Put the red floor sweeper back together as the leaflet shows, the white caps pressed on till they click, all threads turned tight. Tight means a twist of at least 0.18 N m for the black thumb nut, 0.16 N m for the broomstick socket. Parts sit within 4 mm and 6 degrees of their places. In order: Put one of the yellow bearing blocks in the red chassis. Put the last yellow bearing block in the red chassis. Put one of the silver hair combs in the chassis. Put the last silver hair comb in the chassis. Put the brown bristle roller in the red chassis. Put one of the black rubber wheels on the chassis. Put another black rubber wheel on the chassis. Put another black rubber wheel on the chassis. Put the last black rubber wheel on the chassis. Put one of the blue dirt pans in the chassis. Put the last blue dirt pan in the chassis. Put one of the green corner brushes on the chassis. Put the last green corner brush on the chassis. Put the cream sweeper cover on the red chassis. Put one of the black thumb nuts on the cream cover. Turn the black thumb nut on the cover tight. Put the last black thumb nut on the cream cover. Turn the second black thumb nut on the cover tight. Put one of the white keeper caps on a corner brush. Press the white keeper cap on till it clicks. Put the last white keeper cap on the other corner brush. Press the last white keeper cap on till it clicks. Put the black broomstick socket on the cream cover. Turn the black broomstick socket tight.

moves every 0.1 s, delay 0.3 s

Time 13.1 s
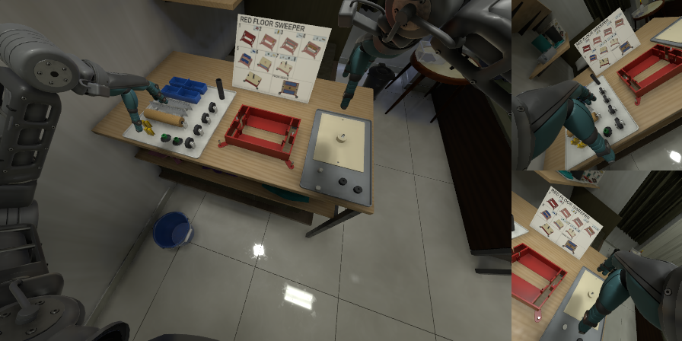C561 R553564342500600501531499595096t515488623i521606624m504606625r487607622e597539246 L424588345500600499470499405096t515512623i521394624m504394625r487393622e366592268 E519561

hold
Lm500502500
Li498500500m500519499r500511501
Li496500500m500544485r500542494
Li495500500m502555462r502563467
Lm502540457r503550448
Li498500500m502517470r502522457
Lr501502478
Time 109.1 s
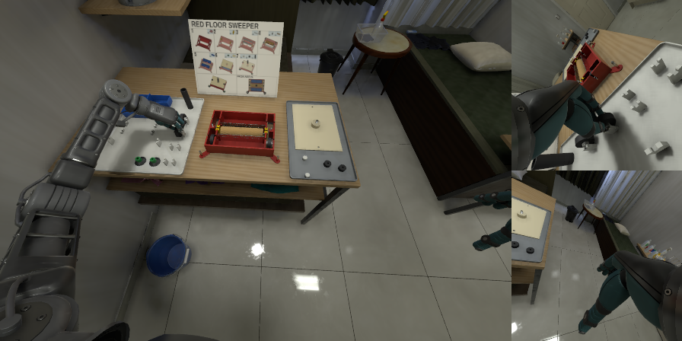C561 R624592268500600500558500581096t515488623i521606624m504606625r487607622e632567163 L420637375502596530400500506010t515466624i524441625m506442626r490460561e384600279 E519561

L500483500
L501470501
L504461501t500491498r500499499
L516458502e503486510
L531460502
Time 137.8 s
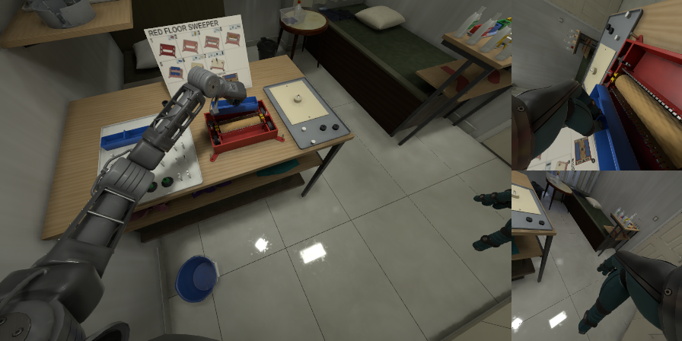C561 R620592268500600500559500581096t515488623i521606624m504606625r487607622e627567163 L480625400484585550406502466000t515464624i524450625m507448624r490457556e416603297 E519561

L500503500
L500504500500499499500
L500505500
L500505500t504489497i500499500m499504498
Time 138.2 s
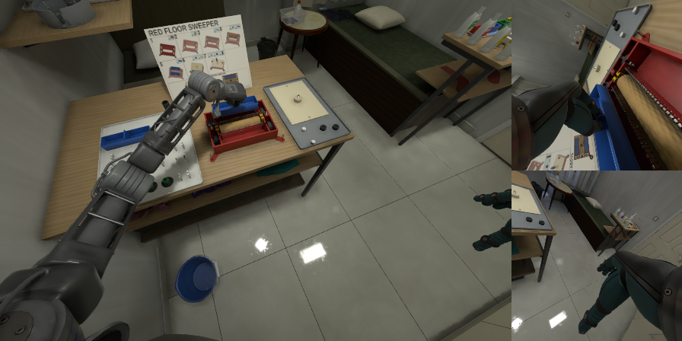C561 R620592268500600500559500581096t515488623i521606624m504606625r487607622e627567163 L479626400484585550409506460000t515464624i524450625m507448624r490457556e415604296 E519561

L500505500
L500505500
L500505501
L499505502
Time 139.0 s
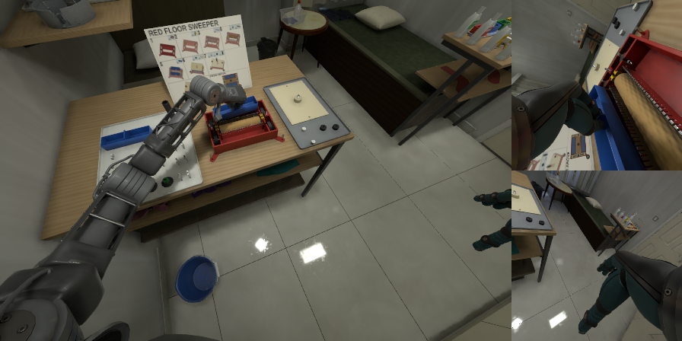C561 R620592268500600500559500581096t515488623i521606624m504606625r487607622e627567163 L479629401485585550409507460000t516463625i524449626m506448624r490457556e415606296 E519561

hold
hold
L500500500
L500498500t502490497i500501499m500503499
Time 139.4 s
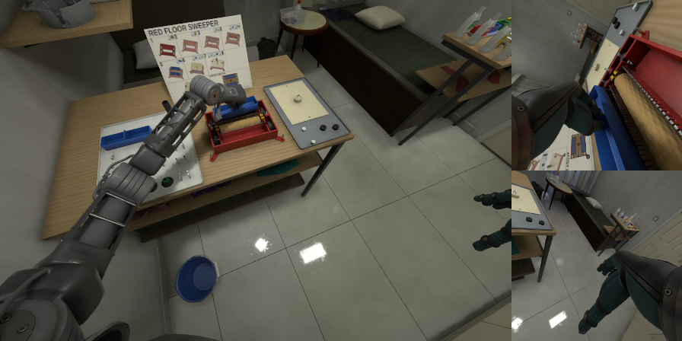C561 R620592268500600500559500581096t515488623i521606624m504606625r487607622e627567163 L480628400484585550409507459000t516463625i524449626m506448624r490457556e415605296 E519561

L500497500
L500496500
L499496500
L500497500
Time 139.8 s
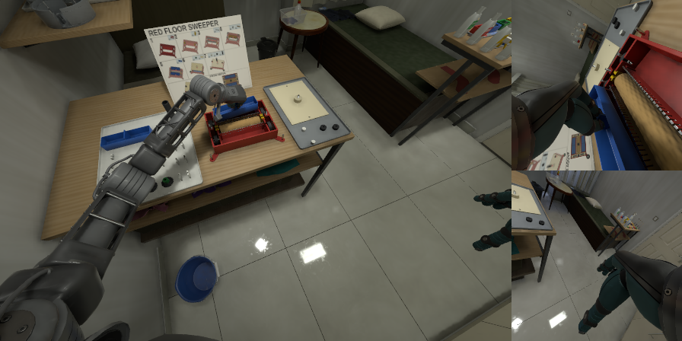C561 R620592268500600500559500581096t515488623i521606624m504606625r487607622e627567163 L480628400484585550409507459000t516463625i524449626m506448625r490457556e415605296 E519561

hold
hold
hold
L499500500500501500500
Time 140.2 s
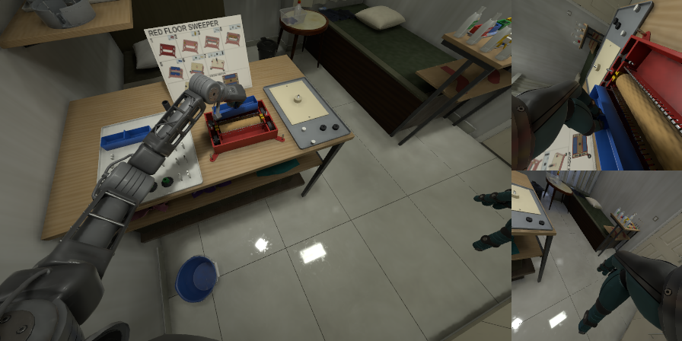C561 R620592268500600500559500581096t515488623i521606624m504606625r487607622e627567163 L480627400484585550409507459000t516463625i524449626m506448625r490457556e415605296 E519561

L499501500500502501500
L499501500499503501500
L500501500499504501500
L499501500
L499503500
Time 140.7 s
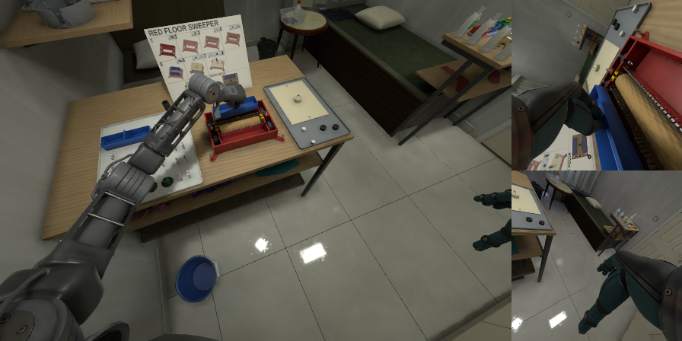C561 R620592268500600500559500581096t515488623i521606624m504606625r487607622e627567163 L479627400485586550408506462000t516463625i524449626m506448625r490457556e415605296 E519561

L499505500
L500505501
L500505502
L500504502
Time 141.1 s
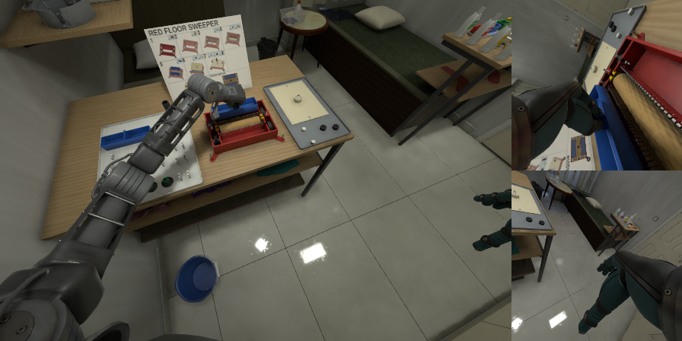C561 R620592268500600500559500581096t515488623i521606624m504606625r487607622e627567163 L479629400486586550407505464000t516463625i524449626m506448625r490457556e415605296 E519561

L499504501
L499504501
L500505500
L501504500
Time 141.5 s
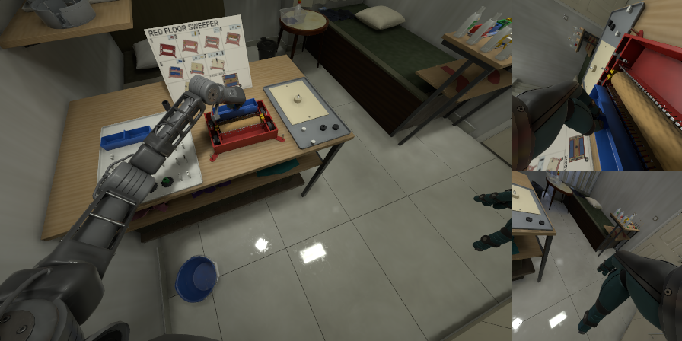C561 R620592268500600500559500581096t515488623i521606624m504606625r487607622e627567163 L479630401486586550407505464000t516463625i524449626m506448625r490457556e415605296 E519561

L501505500
L500505500
L500506499
L500506499
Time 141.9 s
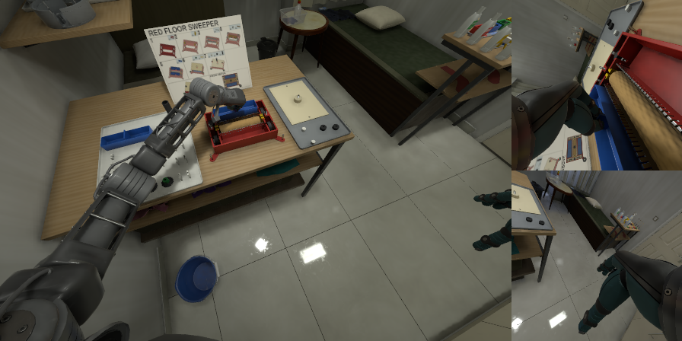C561 R620592268500600500559500581096t515488623i521606624m504606625r487607622e627567163 L479632401486586550407505464000t516463625i524449626m506448625r490457556e415606296 E519561

L500506500
L500505500
L500505500
L500506500
